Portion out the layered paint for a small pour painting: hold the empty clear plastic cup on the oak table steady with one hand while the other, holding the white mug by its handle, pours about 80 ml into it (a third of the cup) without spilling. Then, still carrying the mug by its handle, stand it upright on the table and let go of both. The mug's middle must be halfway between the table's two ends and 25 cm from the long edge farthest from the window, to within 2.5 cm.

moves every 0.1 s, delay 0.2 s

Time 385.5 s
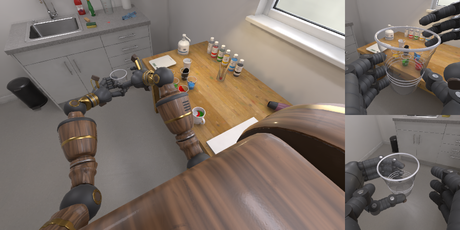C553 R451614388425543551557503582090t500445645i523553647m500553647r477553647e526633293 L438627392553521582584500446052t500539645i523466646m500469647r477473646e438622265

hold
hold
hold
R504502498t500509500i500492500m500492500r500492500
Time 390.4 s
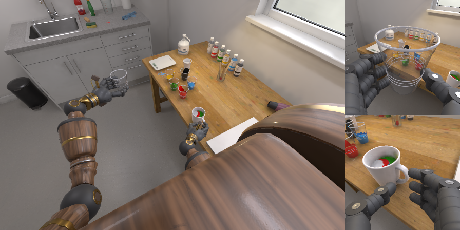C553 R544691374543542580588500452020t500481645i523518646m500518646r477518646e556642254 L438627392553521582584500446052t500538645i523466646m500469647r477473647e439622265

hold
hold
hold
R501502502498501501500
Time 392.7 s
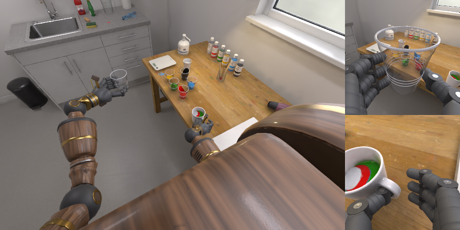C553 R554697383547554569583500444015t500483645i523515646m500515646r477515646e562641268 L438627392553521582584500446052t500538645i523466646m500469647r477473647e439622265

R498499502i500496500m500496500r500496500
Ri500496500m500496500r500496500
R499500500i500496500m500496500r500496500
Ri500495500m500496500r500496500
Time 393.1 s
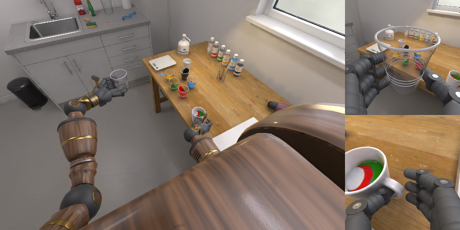C553 R553697384547554569583500444012t500481645i523511646m500511646r477511646e561641269 L438627392553521582584500446052t500538645i523466646m500469647r477473647e439622265

Ri500495500m500496500r500496500
R500498500t500505498i500498499m500498499r500499499
R500495500t500515494i500495497m500494497r500495497
R500492500t500516494i500495497m500493497r500495497
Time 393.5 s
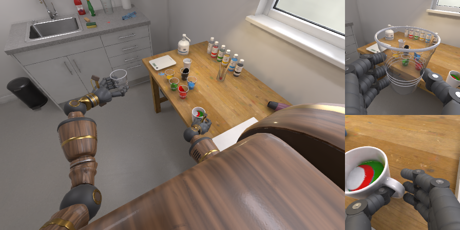C553 R552697384547554569583500444009t500481645i523506647m500508647r477506646e560642269 L438627392553521582584500446052t500538645i523466646m500469647r477473647e438622265

R500488500m500494497
R500485500t500511495i500496498m500493497r500494497
R500486500t500513493i500496498m500492496r500491496
R500489499t500516492i500496498m500490495r500489495
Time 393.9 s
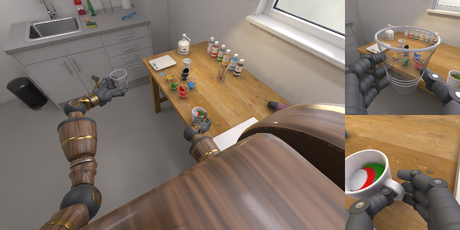C553 R552694384547555569583499444000t500489642i523501644m500505646r477505645e561641269 L438627392553521582584500446052t500538645i523466646m500469647r477473647e439622264

R499492499t500518490i500496498m500489494r500488495
Rt500517491
Rt500518491i500496499m500487494r500486495
Rt500517491
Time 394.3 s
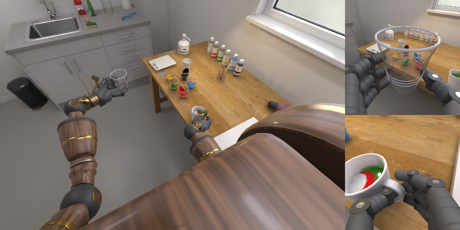C553 R552690384547555569583499444000t500491642i523497642m500505645r477506645e562641268 L438627392553521582584500446052t500538645i523466646m500469647r477473647e438622264

R500498499
Rt500517491m500486494r500485494
hold
R500497498
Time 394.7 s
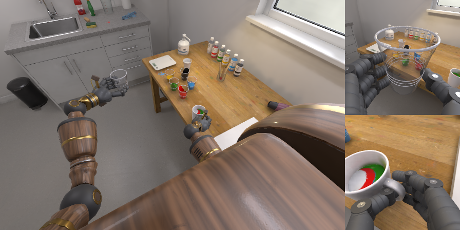C553 R552690384548555569583499444000t500492642i523494641m500504645r477505645e562641268 L438627392553521582584500446052t500538645i523466646m500469647r477473647e438622264

hold
R500498499
hold
hold
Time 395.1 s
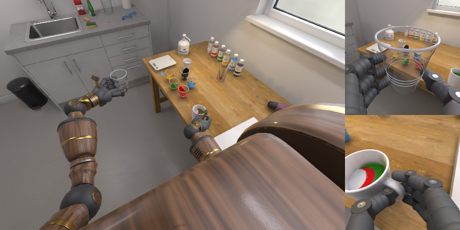C553 R552690384548555569583499444000t500491642i523494641m500503646r477504645e562641268 L438627392553521582584500446052t500538645i523466646m500469647r477473647e438622264

R502497500502498501500t500518490i500498499m500487493
R504496501502497501500
R507495502501495501500
R509494503501493500500
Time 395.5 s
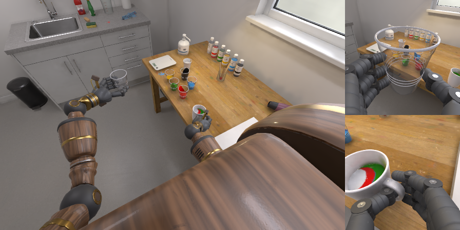C553 R553690384546554570584500445000t500491642i523493641m500503646r477504645e563641268 L438627392553521582584500446052t500538645i523466646m500469647r477473647e439622264

R512492505502491500500
R513490506502488500500
R514488507502486500500
R516487507503485501500
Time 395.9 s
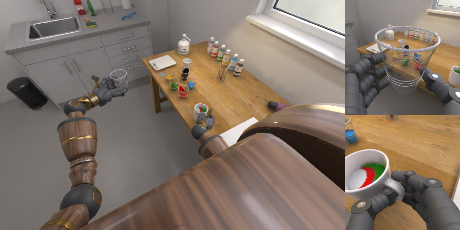C553 R557687386538553576590499456000t500491642i523493641m500503646r477504645e571640267 L438627392553521582584500446052t500538645i523466646m500469647r477473647e439622264

R516486507503483501500
R515485507502482500500
R513484507502483500500
R511483507503483501500
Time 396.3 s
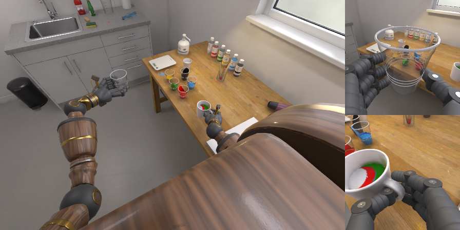C553 R564682390518551584598500479000t500492642i523493641m500503646r477503645e590633267 L438627392553521582584500446052t500538645i523466646m500469647r477473647e438622264

R510483507503482501500
R509482506502482501500
R508481506502483501500
R506480506503483501500
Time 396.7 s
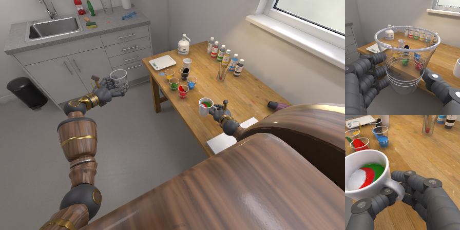C553 R568675394495549587600499506000t500492642i523493641m500503646r477503645e609620272 L438627392553521582584500446052t500538645i523466646m500469647r477473647e438622264

R504479506502482501500
R503479506501482501500
R501478507501483501500
R498476508500484501500
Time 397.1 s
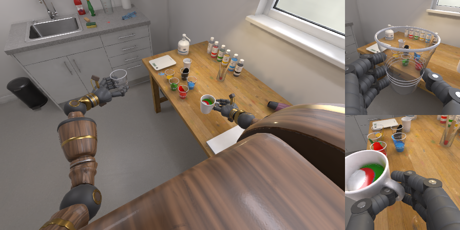C553 R570667397471547584594499533000t500492642i523492641m500503645r477503645e623603280 L438627392553521582584500446052t500538645i523466646m500469647r477473647e438622264

R492474509500484501500
R486471510500484502500e503475521 Le500500500
R484475508500487502500
R482480507500491502500
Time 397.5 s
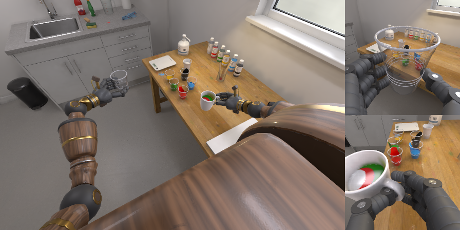C553 R568658400451547574583499555000t500492642i523492641m500503645r477503645e629589289 L438628392553521582584500446052t500538645i523466646m500469647r477473647e438622264

R484486505500495501500
R487491503500496501500
R487489503500496501500t500517491m500487494r500485493
R487489503499496501500
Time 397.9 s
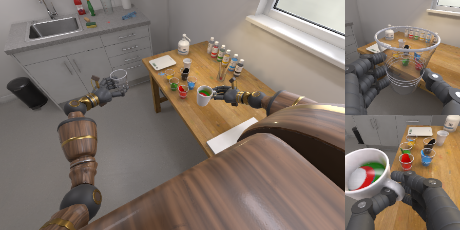C553 R561650402442546567576499565000t500492642i523492640m500502645r477503645e629584294 L438627392553521582584500446052t500538645i523466646m500469647r477473647e439622264

R482488504499495501500
R471484507499493501500
R463480509500492501500
R457477509500492501500
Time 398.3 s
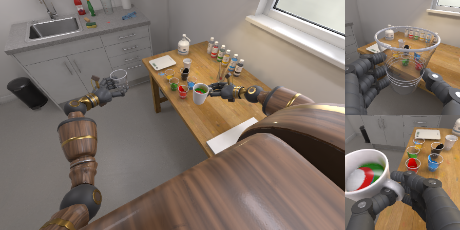C553 R554645404437547562570500571000t500492642i523492640m500502645r477503645e627587296 L438627392553521582584500446052t500538645i523466646m500469647r477473647e438622264

R454476509500491501500
R452476509500491502500
R452477509499492502500
R452477509499493501500
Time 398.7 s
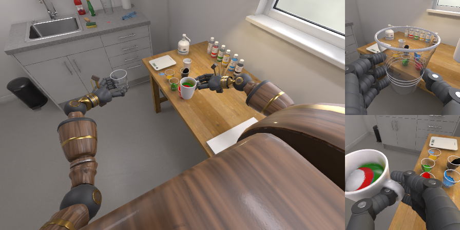C553 R534636409430547553560499580000t500492643i523492640m500501645r477502645e616602300 L438627392553521582584500446052t500538645i523466646m500469647r477473647e438622264

R452477509500493501500
R452477508500493501500
R452476508500493501500
R452476509500493501500
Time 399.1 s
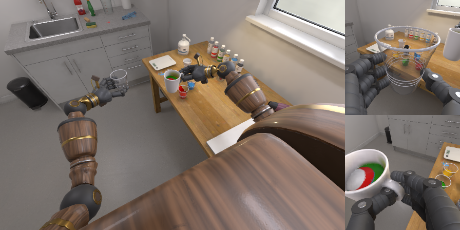C553 R513627413424547545551500586000t500492643i523492640m500501645r477502645e595615309 L438627392553521582584500446052t500538645i523466646m500469647r477473647e439622264

R452477509500494501500
R453476509499494501500
R454475508499494501500
R455472509500494501500
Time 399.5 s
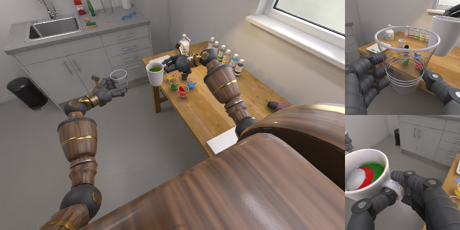C553 R491618417419546537541500591000t500492643i523492640m500501645r477502645e571619319 L438627392553521582584500446052t500538645i523466646m500469647r477473647e439622264

R457471509500494500500
R466472509503493497500
R476476508506491493500
R484479505508490491500
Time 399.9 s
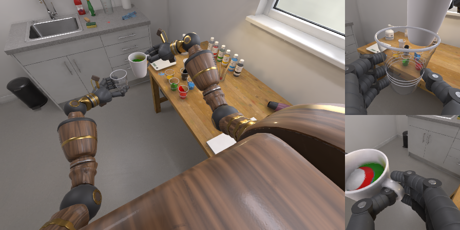C553 R471607422417547529532498595000t500492643i523492640m500501645r477502645e550612329 L438627392553521582584500446052t500538645i523466646m500469647r477473647e439622264

R488482502510490491500
R488484500510491491500
R484483497510491491500
R482482494510491492500
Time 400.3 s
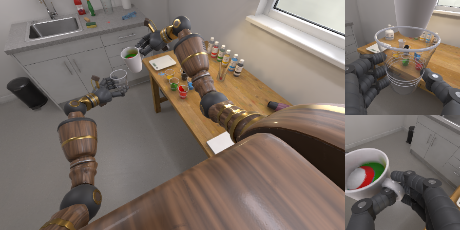C553 R463599424420555524516481597000t500492643i523492640m500501645r477502645e538602336 L438627392553521582584500446052t500538645i523466646m500469647r477473647e439622264

R482484493510491493500
R485486493509491494500
R488487493508493495500
R491490493506494496500
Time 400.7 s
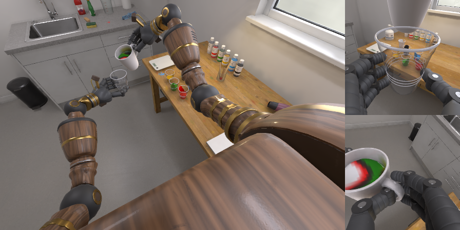C553 R456593423424561522499465593000t500492643i523492640m500501645r477502644e530595338 L438627392553521582584500446052t500538645i523466646m500469647r477473647e439622264

R492492494505495497500t500519490i500498499m500489494r500488494
R495494495504497498500
R497495496502498499500
hold
